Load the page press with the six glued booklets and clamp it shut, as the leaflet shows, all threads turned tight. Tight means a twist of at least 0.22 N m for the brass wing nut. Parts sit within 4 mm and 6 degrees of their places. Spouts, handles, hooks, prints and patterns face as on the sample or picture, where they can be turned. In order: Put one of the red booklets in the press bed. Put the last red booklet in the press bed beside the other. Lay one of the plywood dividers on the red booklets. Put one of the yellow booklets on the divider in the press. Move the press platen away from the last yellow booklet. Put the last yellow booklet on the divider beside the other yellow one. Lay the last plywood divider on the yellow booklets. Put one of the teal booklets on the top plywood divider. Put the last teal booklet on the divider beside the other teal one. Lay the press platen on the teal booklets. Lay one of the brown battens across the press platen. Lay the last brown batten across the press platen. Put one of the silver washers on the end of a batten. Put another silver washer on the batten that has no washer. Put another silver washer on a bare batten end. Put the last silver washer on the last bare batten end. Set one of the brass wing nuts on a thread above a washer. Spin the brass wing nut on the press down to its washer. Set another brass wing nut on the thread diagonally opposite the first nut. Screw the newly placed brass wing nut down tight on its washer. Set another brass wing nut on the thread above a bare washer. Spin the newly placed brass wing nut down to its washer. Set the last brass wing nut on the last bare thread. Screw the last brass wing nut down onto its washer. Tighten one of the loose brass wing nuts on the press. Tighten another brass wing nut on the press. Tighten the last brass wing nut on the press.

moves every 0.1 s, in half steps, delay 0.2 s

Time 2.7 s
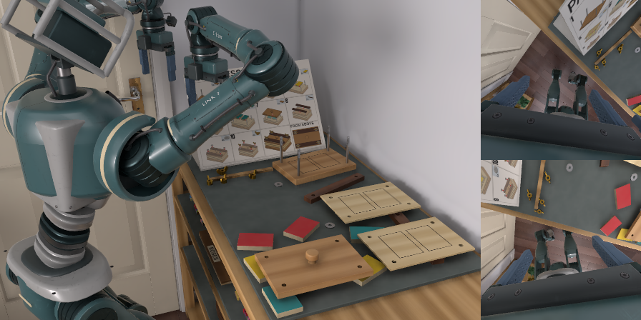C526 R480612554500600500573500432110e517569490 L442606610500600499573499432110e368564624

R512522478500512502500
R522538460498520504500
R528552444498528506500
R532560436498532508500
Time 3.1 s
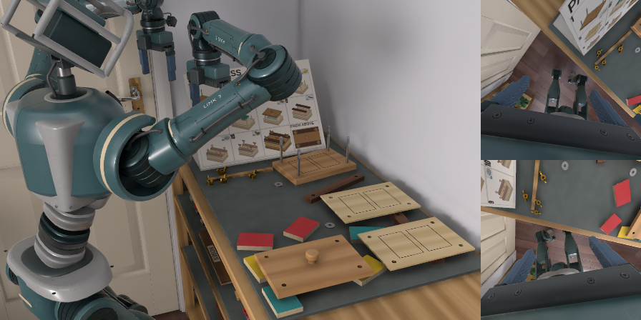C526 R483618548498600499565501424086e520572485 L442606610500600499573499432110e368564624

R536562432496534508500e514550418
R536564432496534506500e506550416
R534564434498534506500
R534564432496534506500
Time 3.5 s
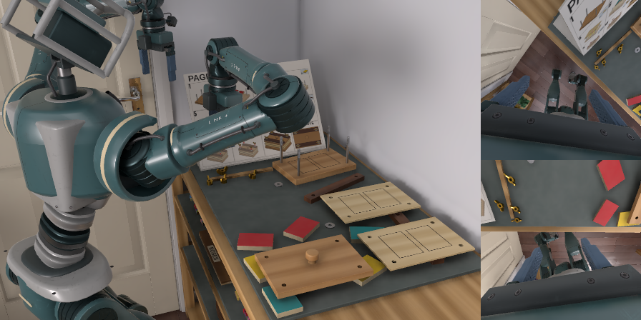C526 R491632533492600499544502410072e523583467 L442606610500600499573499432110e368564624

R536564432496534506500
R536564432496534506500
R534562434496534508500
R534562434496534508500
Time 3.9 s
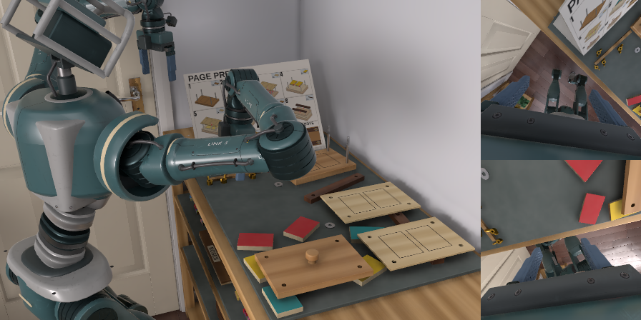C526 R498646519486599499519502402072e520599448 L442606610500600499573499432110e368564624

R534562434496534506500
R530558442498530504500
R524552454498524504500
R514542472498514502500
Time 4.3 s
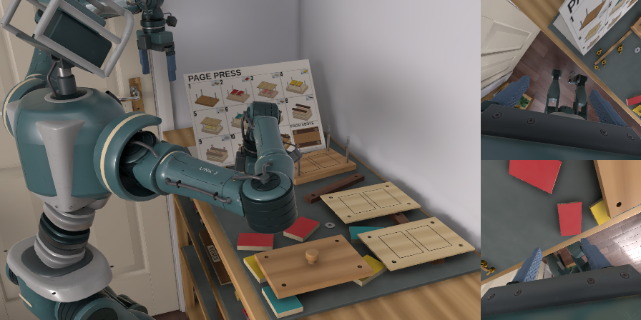C526 R504658507482598501498501400072e510613432 L442606610500600499573499432110e368564624

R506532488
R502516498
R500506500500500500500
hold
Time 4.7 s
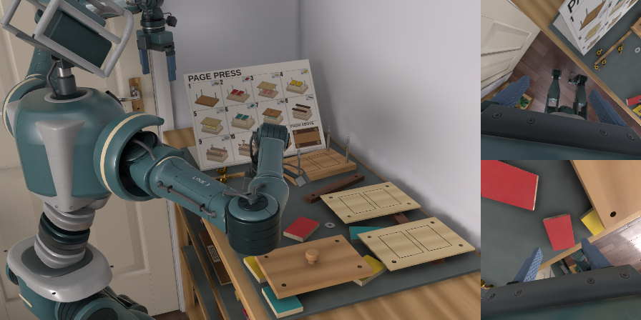C526 R506665503481598502491500400072e506616428 L442606610500600499573499432110e368564624

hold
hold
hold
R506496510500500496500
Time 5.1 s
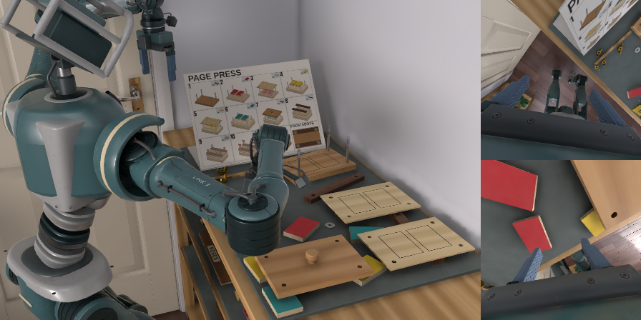C526 R506665503481598502491500400072e506616428 L442606610500600499573499432110e368564623

R512492520500500490500
R518488536498500484500
R524486546498500480500
R524490546500498480500
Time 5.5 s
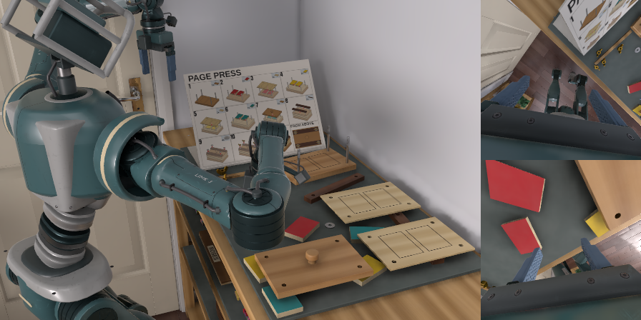C526 R509663507487599501491500400072e510613432 L442606610500600499573500432110e368564623

R520496538500498484500
R514506524500500490500
R506516512500500496500
R502514502
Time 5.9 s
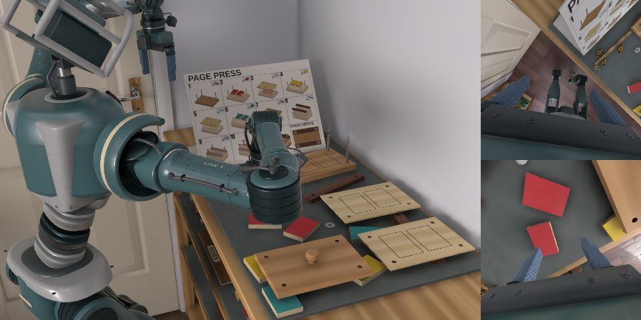C526 R513663516499600501492500400072e517608440 L442606610500600499573500432110e368564623

hold
hold
hold
R498496514500500506500e506484512
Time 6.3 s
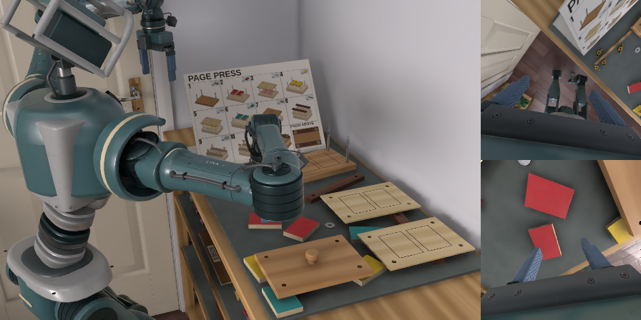C526 R513664516499600500492500400072e517608440 L442606610500600499573499432110e368564623

R498490526500498514500
R498486538502498522500
R496488542502498526500
R498500532502498518500
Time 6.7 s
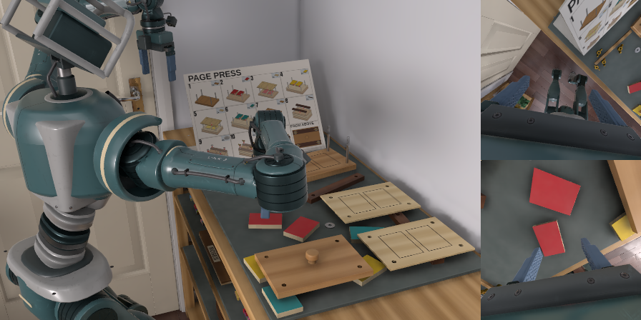C526 R513662522487599501493500400072e520604445 L442606610500600499573499432110e368564623

R498514516502500510500
R498514504500500504500
R500506500
hold
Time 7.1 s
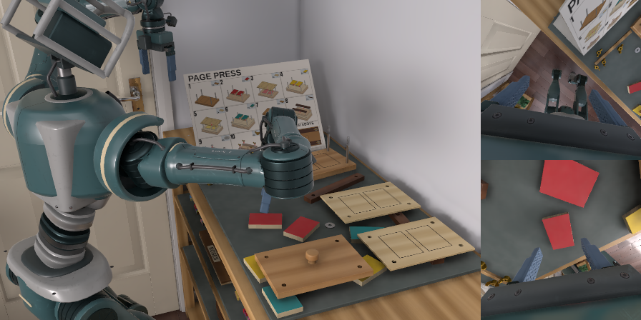C526 R512664525480598501494500400072e522603449 L442606610500600499573500432110e368564623

hold
R500500500
hold
R500502500
R500516500
R500532500
R500544500
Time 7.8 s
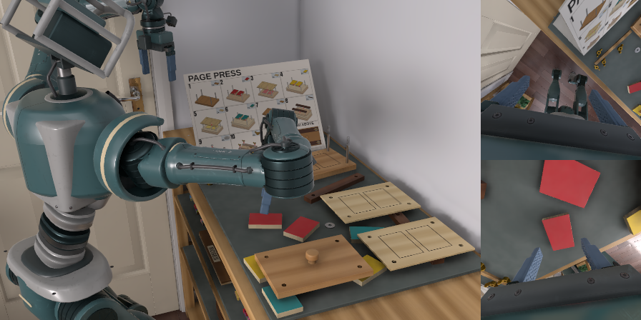C526 R512667525481598501494500400072e522603450 L442606610500600499573499432110e368564623

R502550500
R502542500
R500528500
R500512500
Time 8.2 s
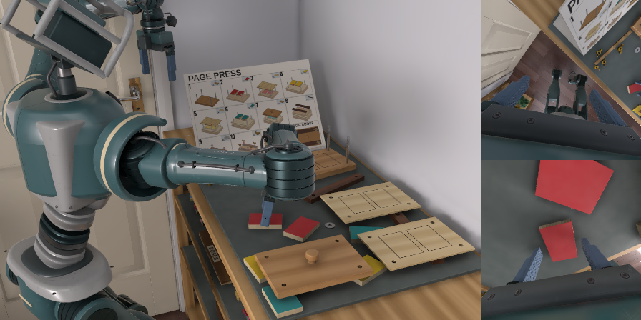C526 R513675525480598501494500400072e523605451 L442606610500600499573499432110e368564623

R500504500
hold
R500500500502500500478
hold
R500500500500500500500
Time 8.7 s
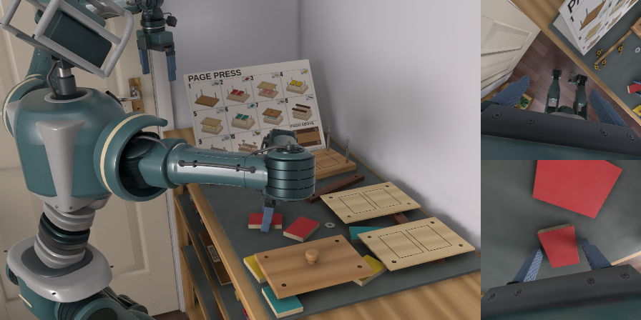C526 R512677525481598502494500400072e523606451 L442606610500600499573499432110e368564623

hold
hold
hold
R500500498500500500495
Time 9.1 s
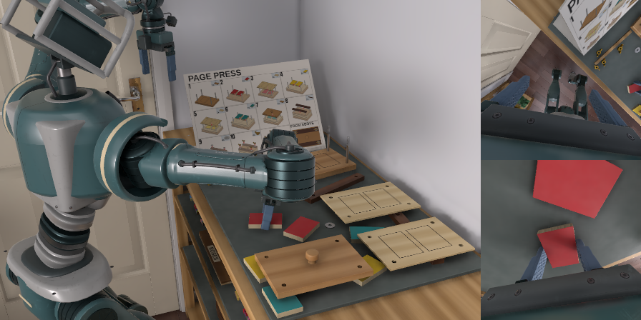C526 R512677525481598502494500400054e523606451 L442606610500600499573499432110e368564623

hold
R500500500
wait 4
R500482500
R500464500
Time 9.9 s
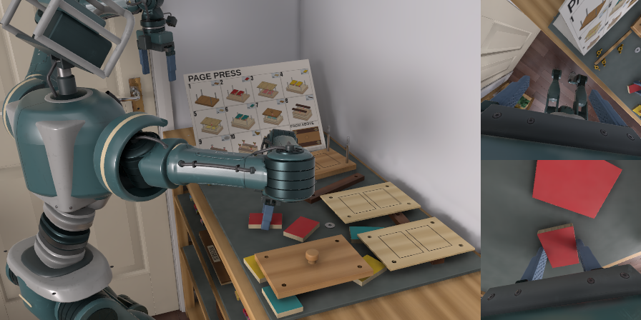C526 R512677525481598502494500400053e523606451 L442606610500600499573499432110e368564623

R500442500
R498426500
R498420500
R500420502e498478502
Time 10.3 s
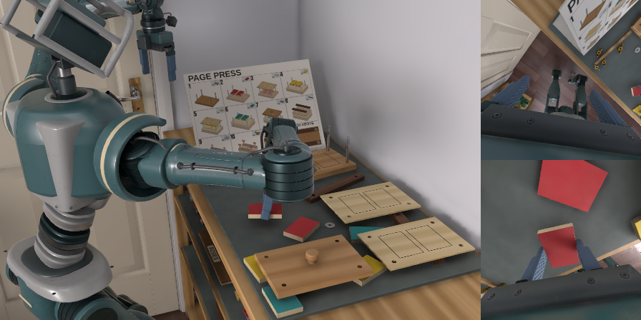C526 R512663525481598502494501400053e522604449 L442606610500600499573499432110e368564623

R504422512500504502500e502472512
R510426522500510502500e504466522
R520436544498520500500e512464540
R528446566498528500500e516460558
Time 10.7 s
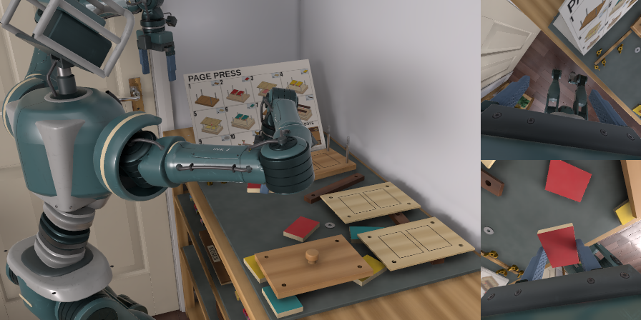C526 R513648527480598502490500400053e522598451 L442606610500600499573500432110e368564624

R536468584500536500500
R542486596502540500500
R544496600502542500500
R544500602500544500500
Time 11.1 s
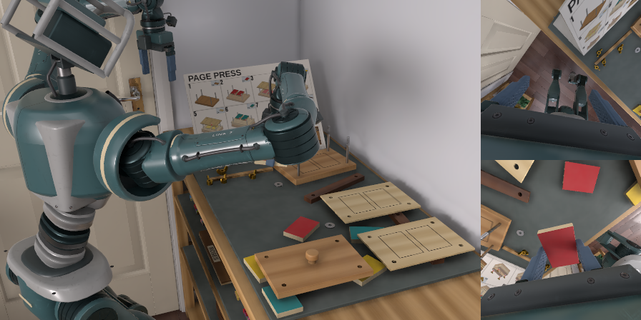C526 R521640545481598506466499406053e525591466 L442606610500600499573500432110e368564623

R546502602500544498500e502478590
R546502600502544498500
R546500600502544498500
R546502600500544500500
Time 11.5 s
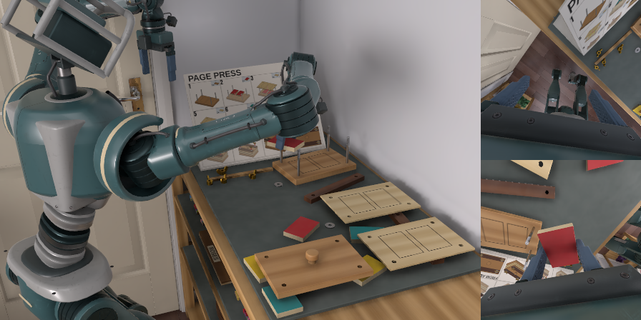C526 R531640566484598512437499422053e526586486 L442606610500600499573500432110e368564623

R546514598500542500500
R542528590502540498500
R534546570502532498500
R526562548500522498500
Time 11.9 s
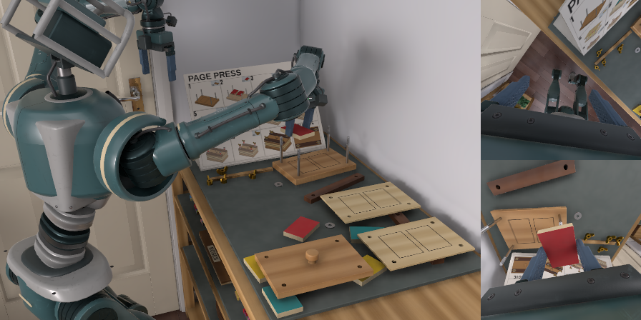C526 R540643587488598516416499446053e523588507 L442606610500600499573500432110e368564623

R516572528500514498500
R510574514e500528516
R506558504
R502540500
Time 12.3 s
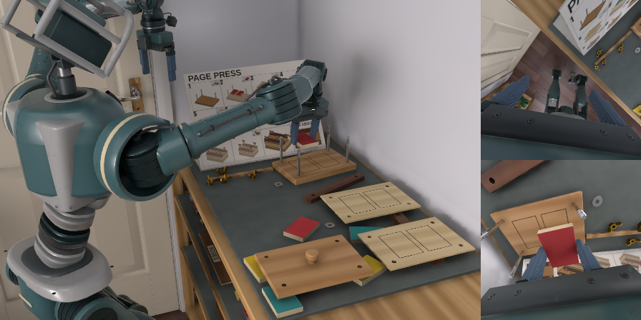C526 R544659595491598517410499456053e522596515 L442606610500600499573500432110e368564623

R500522500
R498510500
hold
hold
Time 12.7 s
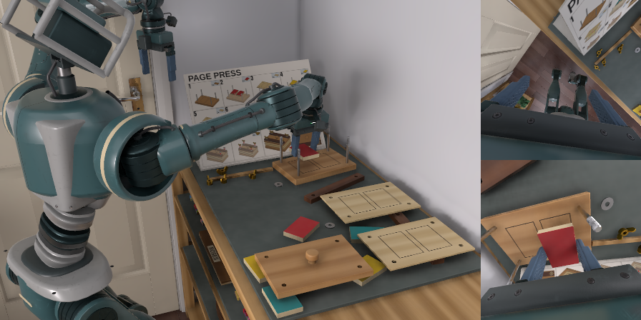C526 R543663595491598517411500455053e522598516 L442606610500600499573500432110e368564624

hold
R502510500500502500500
R502524500
R502534500
R502536502498500498500
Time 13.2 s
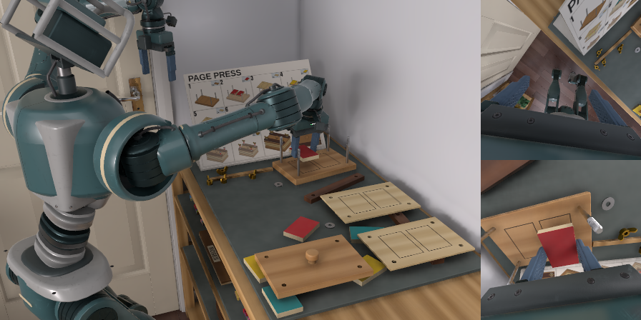C526 R544666595491598517410500456053e522599516 L442606610500600499573499432110e368564624

R500530502
R500520500500500498510
R500512498500500500509
hold
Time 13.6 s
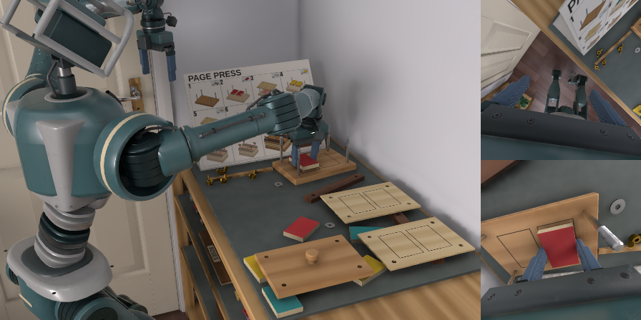C526 R544672595492598517410500456059e522602517 L442606610500600499573499432110e368564624

hold
hold
hold
R500484500
R500466498500500500538
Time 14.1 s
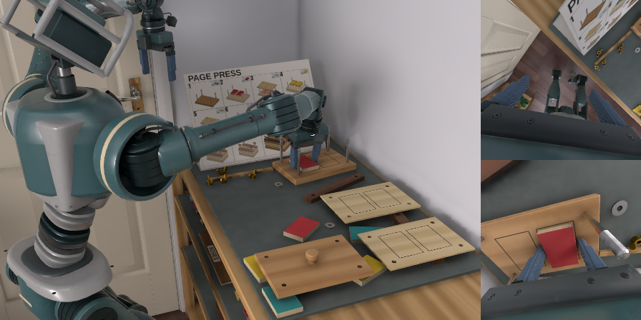C526 R544672595492598516410500456062e522603517 L442606610500600499573499432110e368564624

R498454484502496500500
R494452464502492502500
R492466436504488504500
R490486412506484504500
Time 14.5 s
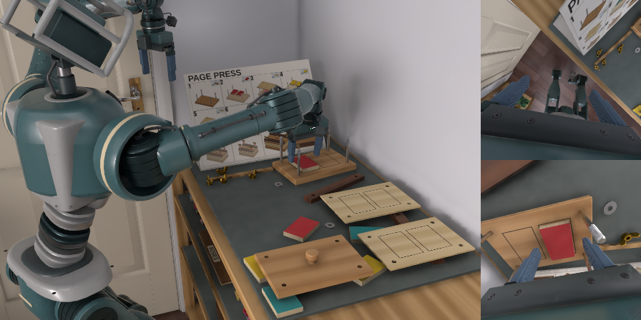C526 R543664591491598517411500454086e524598511 L442606610500600499573499432110e368564624

R488498400506482506500
R488498398504482506500e512494392
R486498400504482506500
R486500398504482506500
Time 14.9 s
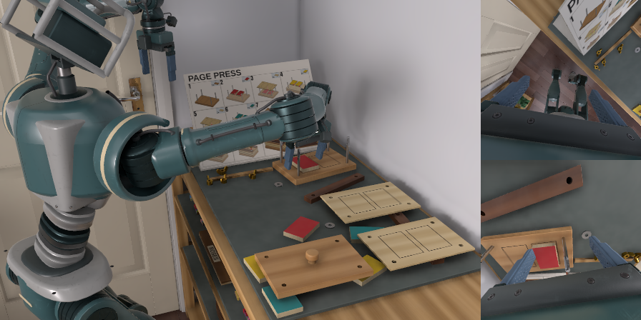C526 R541662571485597520418499443100e529596488 L442606610500600499573499432110e368564624

R488500396504482504500
R488498396504480504500
R486498398504480506500
R488498398504482506500
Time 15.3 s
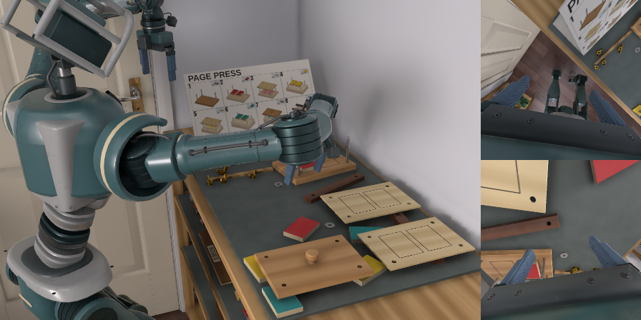C526 R537661546479595521428499431100e527599465 L442606610500600499573499432110e368564624

R488500398504482506500
R488500400506482506500
R488500410504484506500
R490504428502486504500
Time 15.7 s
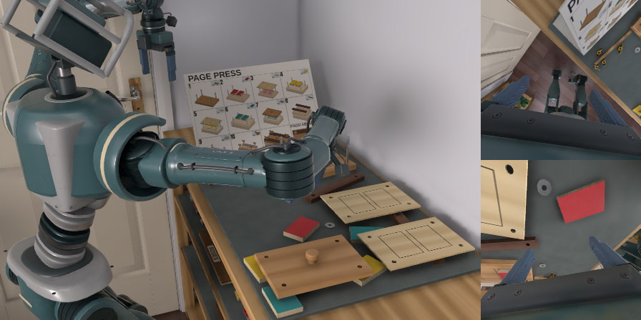C526 R535661527473594522437500423100e520606445 L442606610500600499573499432110e368564624

R494514454
R498522478500496502500
R500518492
hold
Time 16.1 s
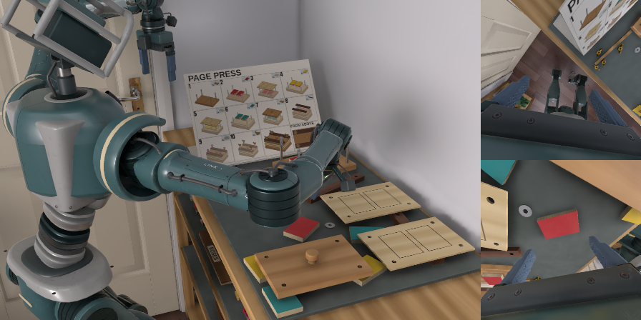C526 R534663516470593522442500418100e515610437 L442606610500600499573499432110e368564624

hold
hold
R502516500
R502532500
R500544500
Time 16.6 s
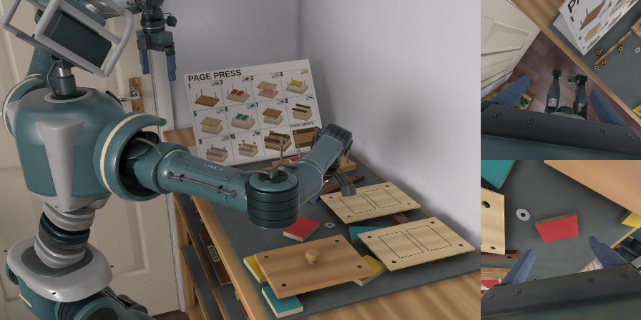C526 R534664516469593522442500418100e515610437 L442606610500600499573499432110e368564623

R500548500
R500542500
R502528500
R502512500
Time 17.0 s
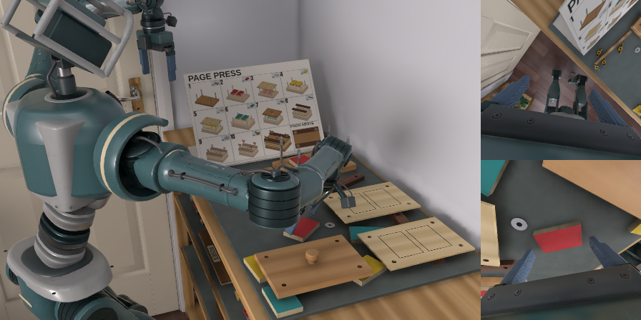C526 R534674515469593521442500418100e516611438 L442606610500600499573499432110e368564623

R500504500
hold
R500500500500500500478
hold
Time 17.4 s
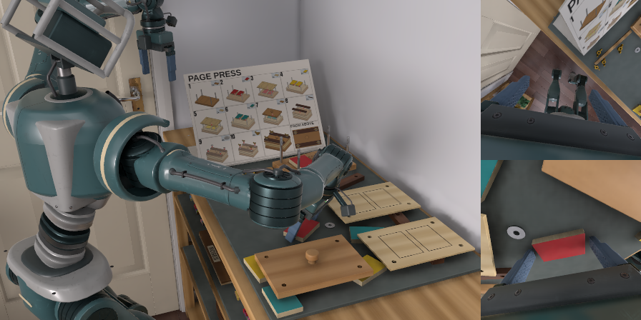C526 R534677515469593522442500418100e516611439 L442606610500600499573499432110e368564623

hold
hold
hold
hold
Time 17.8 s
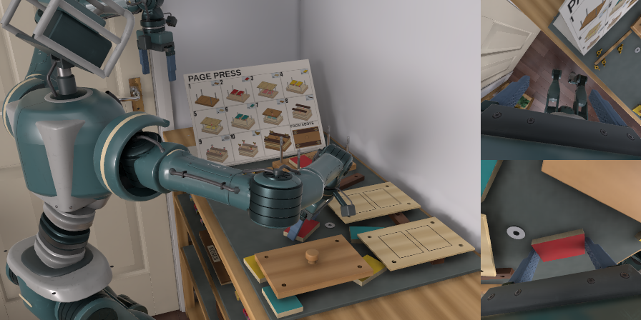C526 R534677515469593522442500418081e516611439 L442606610500600499573499432110e368564623

R500500500500500500496
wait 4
R500482500
R500462500
R498440500
R498426500
R500418500
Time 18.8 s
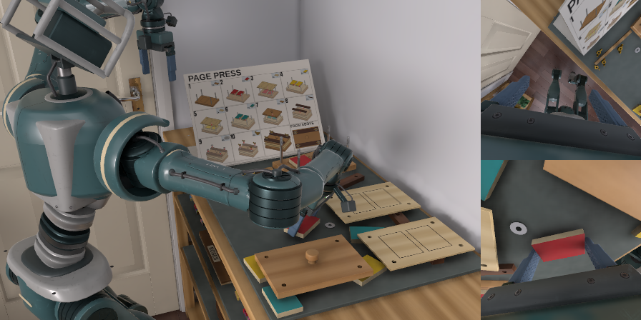C526 R534671515469593522442500418081e515610438 L442606610500600499573499432110e368564623

R500418502500502500500
R502422512500508500500
R506426526500516500500e510478518
R514436550500530500500e518468532
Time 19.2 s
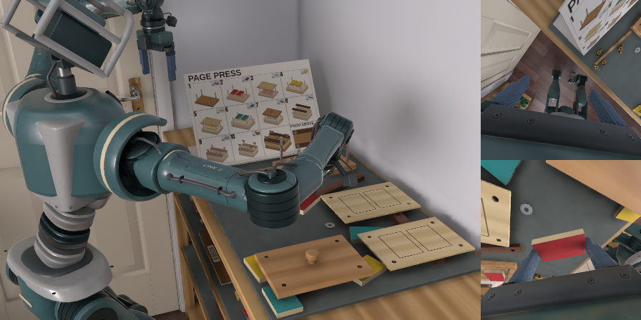C526 R534652516470593523440500420081e515609438 L442606610500600499573499432110e368564623

R520450572500544500500e522462540
R526470586500556500500e524468546
R528486594502562500500e524470552
R530496596502564500500
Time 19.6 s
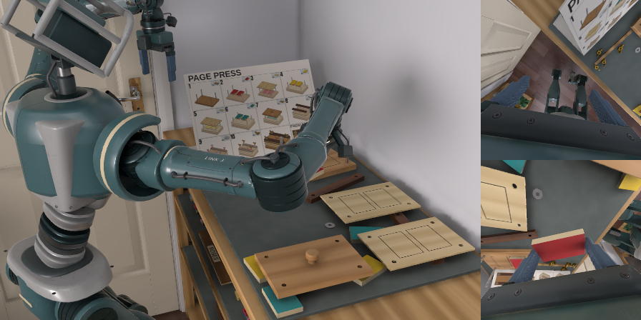C526 R538640531478593530418500442081e520601446 L442606610500600499573499432110e368564624

R530498596502564498500
R530502594500562500500
R530502594500564500500
R530502594502564500500e512464580
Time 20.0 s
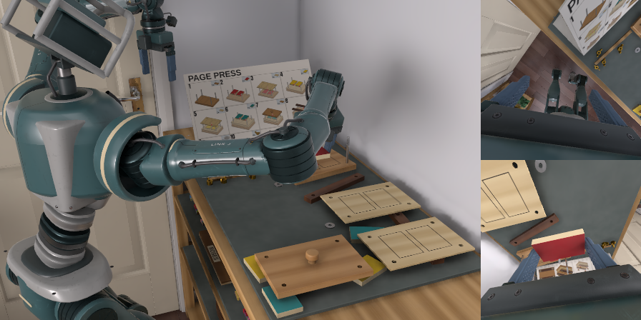C526 R544640551494593537401500486081e525595460 L442606610500600499573500432110e368564623

R530500592502564498500
R530500590500564498500
R530502592500564498500
R530502592500562500500
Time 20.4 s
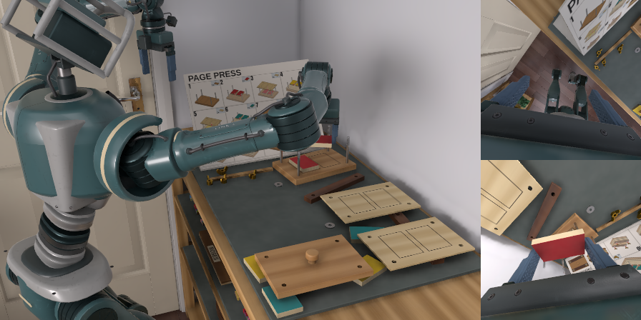C526 R551640571512593535406500533081e526587479 L442606610500600499573500432110e368564623

R530504590500562500500
R528512586500562498500
R526526582500560498500
R522546568502550498500
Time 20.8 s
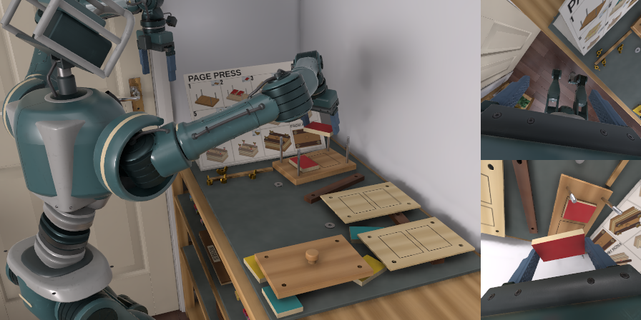C526 R556640589525593527427500568081e523585504 L442606610500600499573500432110e368564623

R516562550500538498500
R512574528500522500500
R506574514500510500500
R504560504
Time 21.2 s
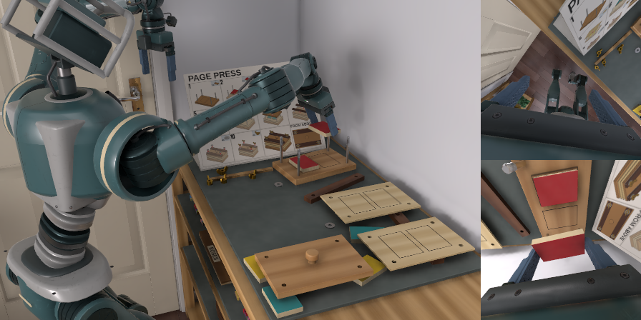C526 R560650602533593517453500588081e517592522 L442606610500600499573500432110e368564623

R500542502
R498524500500500500500
hold
R500502500
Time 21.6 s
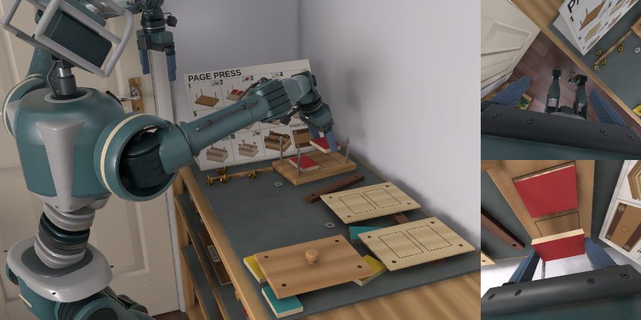C526 R561662603534593517456500590081e517597524 L442606610500600499573499432110e368564623

hold
R500500500
hold
R500502500e498496502
R500510500e498498504
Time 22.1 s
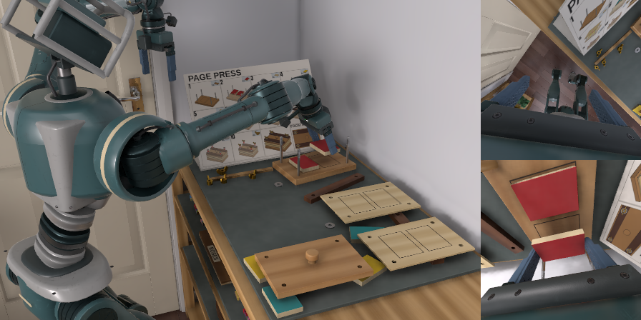C526 R561663603534593516456500590081e517597524 L442606610500600499573499432110e368564623

R500522502
R500534500
R500538500
R500528500
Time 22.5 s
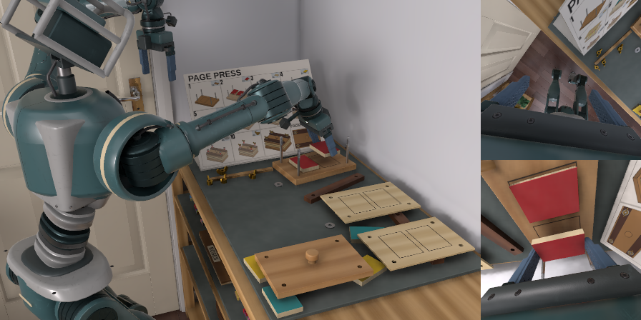C526 R561667603534593516456500590081e517599525 L442606610500600499573499432110e368564624

R500520500500500500510
R500508500500500500509
R500502500
R500500500
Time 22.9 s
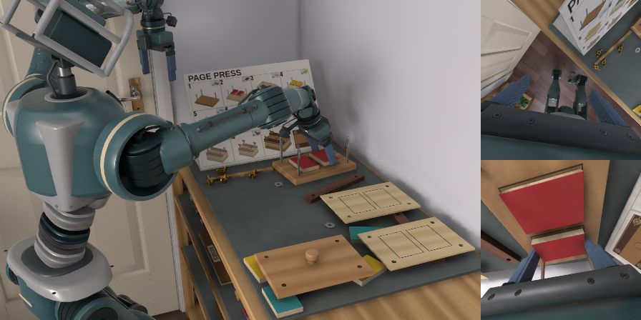C526 R561672603534593516456500590088e517601526 L442606610500600499573499432110e368564624

hold
hold
R500484500
R500466498502500500480
R502448488504502502500
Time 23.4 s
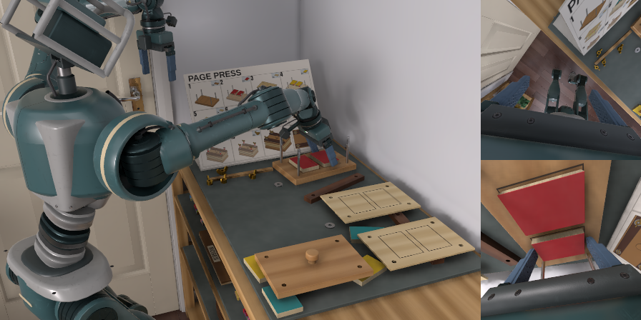C526 R561671603534593516456500590090e517601526 L442606610500600499573499432110e368564624

R506442472506502502500
R516456446514504504500
R522476422522504506500
R524492408526506506500
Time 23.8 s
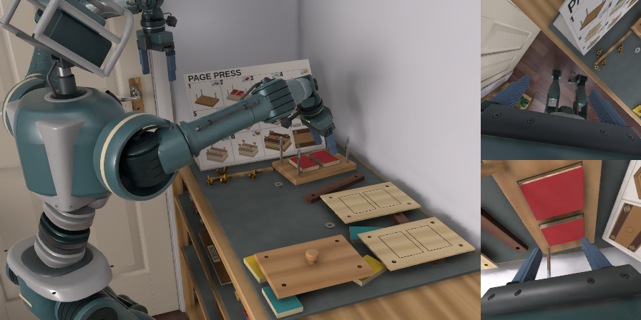C526 R562660597533592521457494590070e521593515 L442606611500600499573499432110e368564624

R522496406526506506500
R520498406526506506500e517504370
R522500406526506506500e509524370
R522500404526506506500e501544372
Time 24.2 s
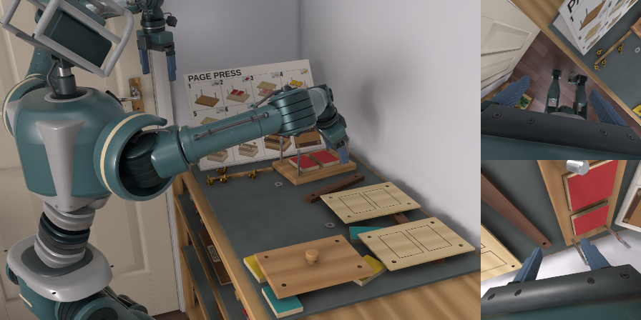C526 R568658574530587540463472588070e528592486 L442606610500600499573499432110e368564624

R524500402526504506500e488546376
R524498402526504506500e476538384
R524498404526506508500
R524498404526506508500
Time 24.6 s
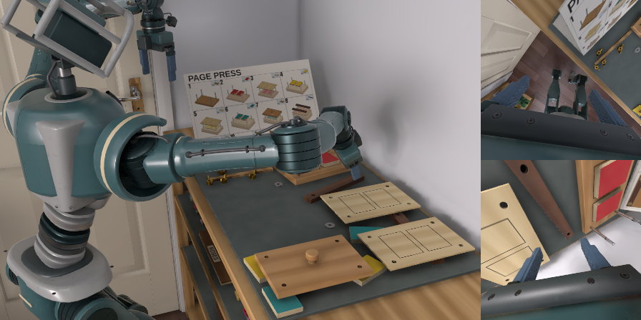C526 R572658556528580554467456583070e525601459 L442606610500600499573499432110e368564624

R524498404526506506500
R524496404526506506500
R524498404526504506500
R524496404526504506500
